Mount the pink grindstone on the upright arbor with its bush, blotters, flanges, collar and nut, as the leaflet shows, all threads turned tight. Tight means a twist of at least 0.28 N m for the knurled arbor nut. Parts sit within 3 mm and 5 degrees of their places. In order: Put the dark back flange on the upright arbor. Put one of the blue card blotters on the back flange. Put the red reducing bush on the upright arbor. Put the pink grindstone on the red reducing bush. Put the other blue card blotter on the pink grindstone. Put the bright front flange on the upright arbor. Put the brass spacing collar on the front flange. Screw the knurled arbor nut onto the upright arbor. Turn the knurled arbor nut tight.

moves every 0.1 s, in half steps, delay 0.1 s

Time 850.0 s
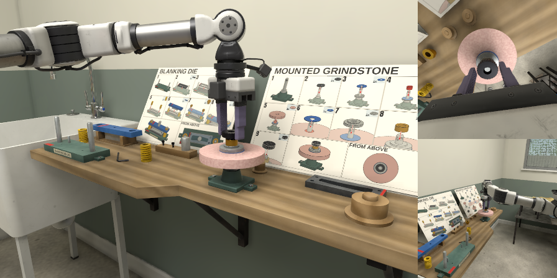C513 R516540423500600500563500422051e426485428

R500500500499382498500
R500500500497382499500
R500500500497382499500
R502500499498382501500
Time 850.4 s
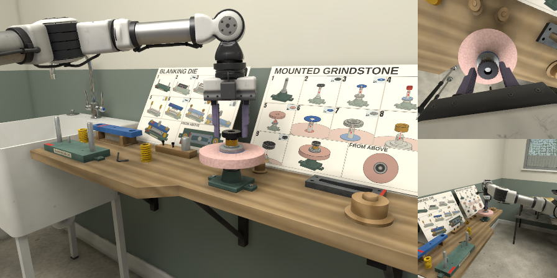C513 R516540423500600500600500493051e425483428

R500500500498382501500
R500498500500382500500
R500498500500382500500
R500500500499382498500
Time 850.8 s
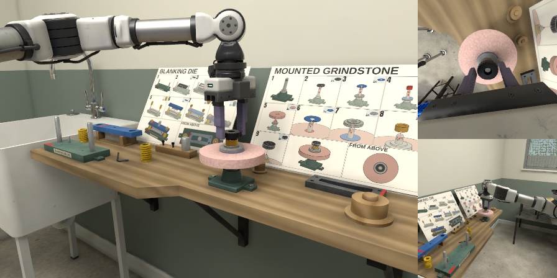C513 R516540423500600500573500568051e425481428

R500502500497380499500
R500500500497382499500e500496500
R500498500498382501500
R500500500500382500500
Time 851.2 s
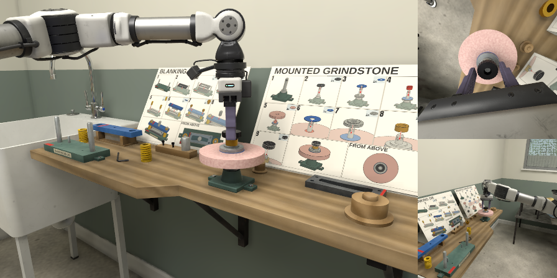C513 R516540423500600500500500600051e425479427

R500500500500382500500
R500500500498382501500
R500500500497382499500
R500500500499382498500
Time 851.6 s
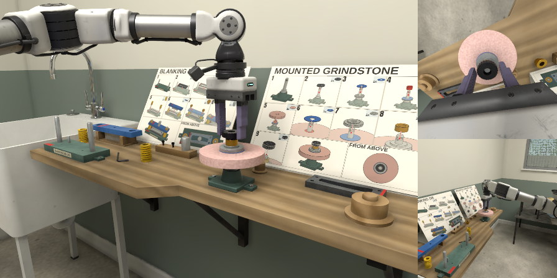C513 R516540423500600500426500568051e425477427

R499500498500382500500
R500500500498382501500
R502500499498382501500
R500500500498382501500
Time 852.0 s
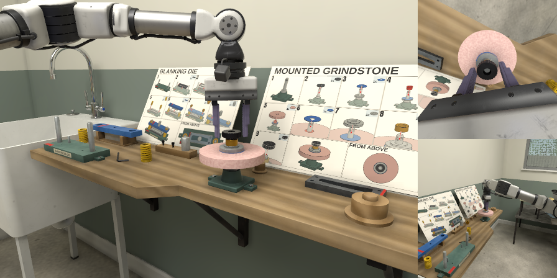C513 R516540423500600500400500493051e425474426

R502498499500382500500
R500500500500382500500
R499500498497388499500
R500500500499426498500
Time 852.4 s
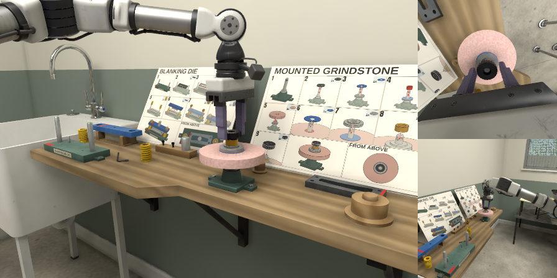C513 R516540423500600500437500422051e426470424

R500500500500470500500
hold
R500500500500500500480
hold
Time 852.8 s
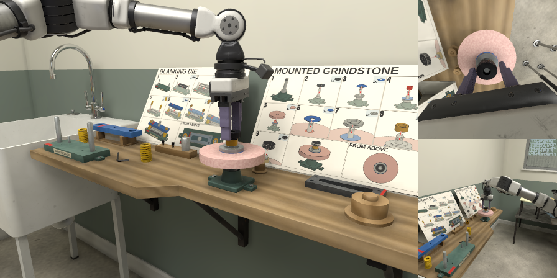C513 R516540423500600500456500410051e426468423

hold
hold
hold
R499500498
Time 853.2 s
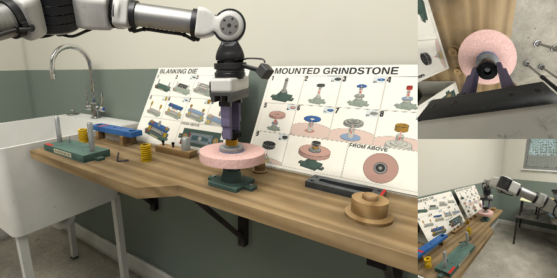C513 R516540423500600500457500410040e426468423

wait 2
R499500498500544500500
R499500498501588502500
R499500498501612502500
R499500498502614499500
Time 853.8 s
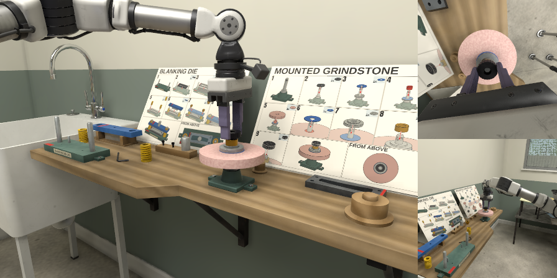C513 R516540423500600500441500419040e426470424

R499500498502614499500
R499500498502614499500
R499500498502614499500
R499500498502614499500
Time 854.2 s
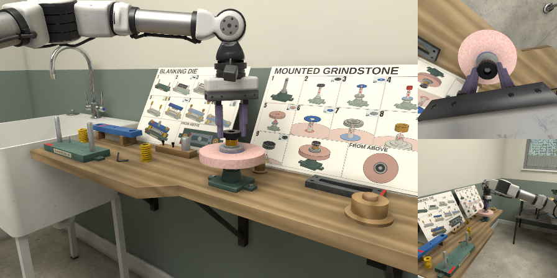C513 R516540423500600500400500494040e426473425

R500500500502614499500
R500500500500614500500
R500500500500614500500
R500500500503614501500
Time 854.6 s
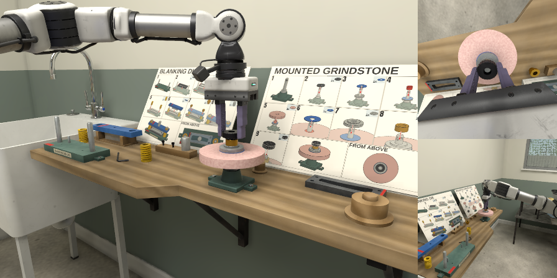C513 R516540423500600500426500567040e425476426

R500500500502614499500
R500500500502614499500
R500500500502614499500
R500500500503614501500
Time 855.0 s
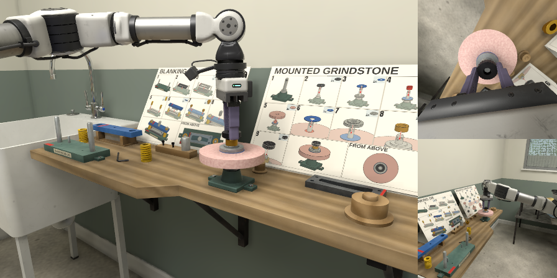C513 R516540423500600500495500600040e425479427

R500500500503614501500
R500500500502614499500
R500500500502614499500
R498500501502614499500
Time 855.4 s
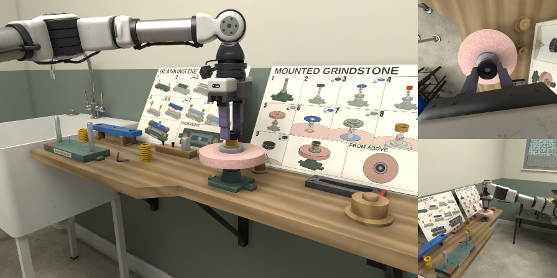C513 R516540423499600499568501574040e426482428

R498500501502614499500
R499500498502614499500
R499500498502614499500
R497500499501610497500
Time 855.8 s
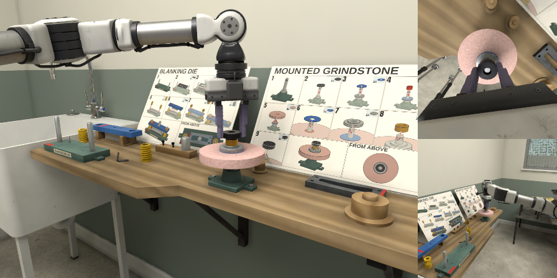C513 R516540423499600500600501504040e426484428

R498500501501594497500
R498500501502576499500
R497500499500564500500
R497500499500562500500
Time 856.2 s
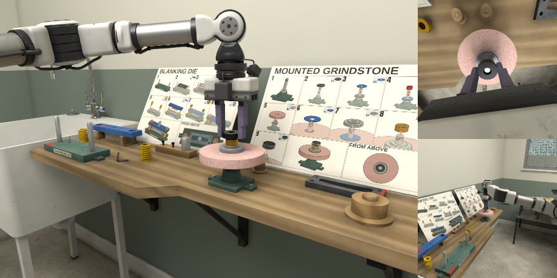C513 R516540423500600500585500447040e426485428

R497500499500562500500
R498500501500558500500
R500500500500540500500
hold
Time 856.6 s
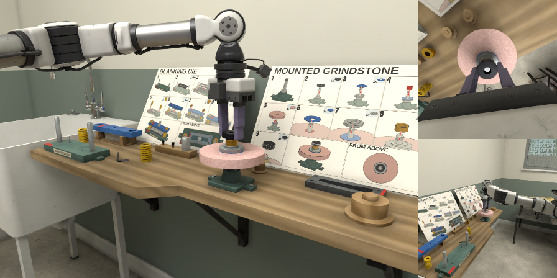C513 R516540423500600500552500415042e426486428

R498500501
hold
hold
R498500501500522500500
R500500500500544500500
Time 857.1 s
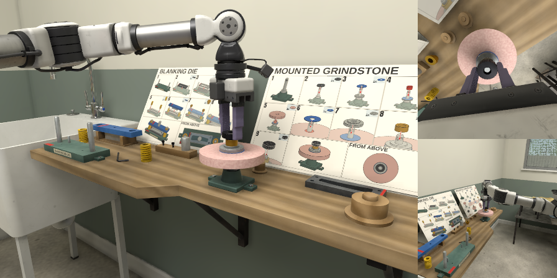C513 R516540423500600500546500411041e426486428

R500500500500556500500
R500500500500552500500
R500500500500534500500
hold
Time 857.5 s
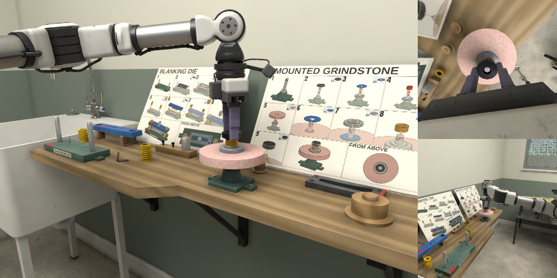C513 R516540423500600500516500401041e426486428

hold
hold
R500500500499502498529
hold
hold
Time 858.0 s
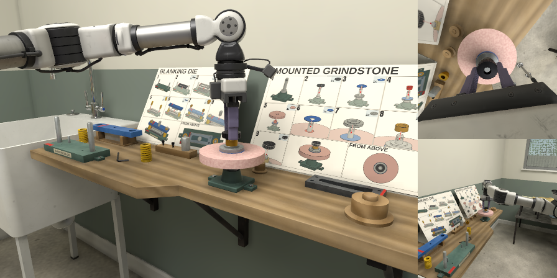C513 R516540423499600500510500400041e426486428

R500500500500502500500
hold
hold
hold
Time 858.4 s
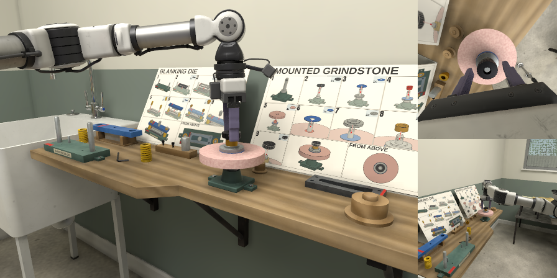C513 R516540423500600500509500400070e425486428

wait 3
R500476500
R496450497
R489426485
R478418473
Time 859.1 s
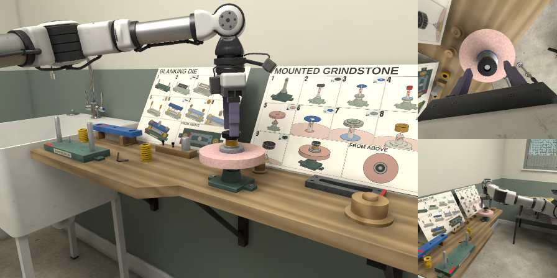C513 R516535423500600500509500400070e425484428

R463424453
R453438442
R458456447
R471470461
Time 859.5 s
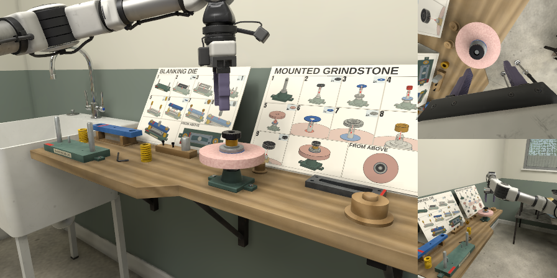C513 R510521415501600500509500400070e421476429

R484486479
hold
hold
hold
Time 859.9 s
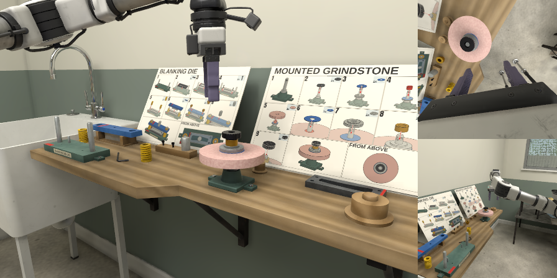C513 R505517410500600500509500400070e418474429

R500500500
hold
hold
hold
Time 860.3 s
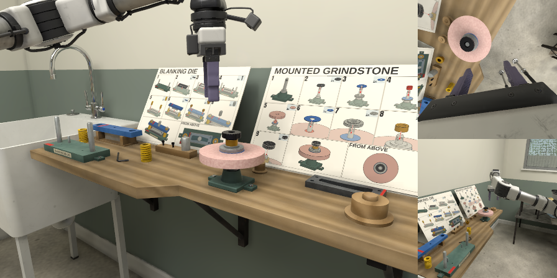C513 R505517410500600500509500400070e418474429

hold
hold
hold
hold
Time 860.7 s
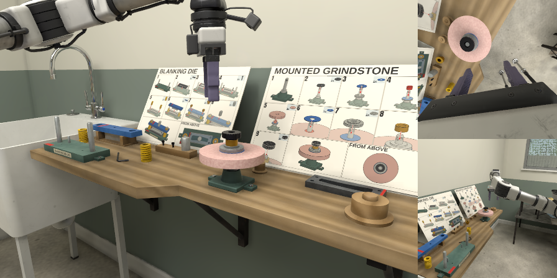C513 R505517410500600500509500400070e418474429

done
